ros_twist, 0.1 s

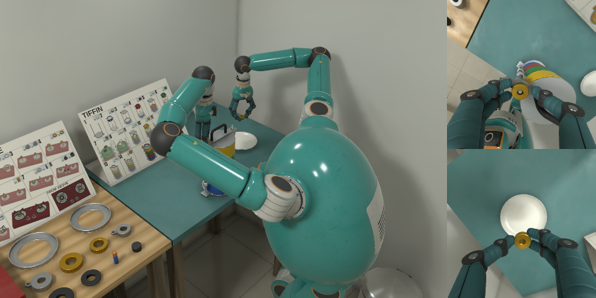R 406 -400 993, 0 -2 -100, 70 72 -1, 19, tips 0 -19 145, 12 17 146, -12 19 146. L 391 -16 1107, 0 0 -100, 24 -97 0, 31, tips 0 24 145, 12 -23 147, -12 -23 147. Base. Camera -192 1120 1945, 34 -75 -57, -91 -41 0

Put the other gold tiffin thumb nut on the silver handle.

right_twist: {linear: {x: -0.056, y: 0.218, z: 0.151}, angular: {x: 0.03, y: 0.00, z: 1.09}}
right_gripper: {position: 0.005}
right_thumb: {thumb_x: 0.000, thumb_y: 0.000, thumb_z: 0.000}
right_index: {index_x: 0.000, index_y: 0.000, index_z: 0.000}
right_middle: {middle_x: 0.000, middle_y: 0.000, middle_z: 0.000}
left_twist: {linear: {x: 0.000, y: 0.000, z: 0.000}, angular: {x: 0.00, y: 0.00, z: 0.00}}
left_gripper: {position: 0.030}
left_thumb: {thumb_x: 0.000, thumb_y: 0.000, thumb_z: 0.000}
left_index: {index_x: 0.000, index_y: 0.000, index_z: 0.000}
left_middle: {middle_x: 0.000, middle_y: 0.000, middle_z: 0.000}
cmd_vel: {linear: {x: 0.000, y: 0.000}, angular: {z: 0.00}}
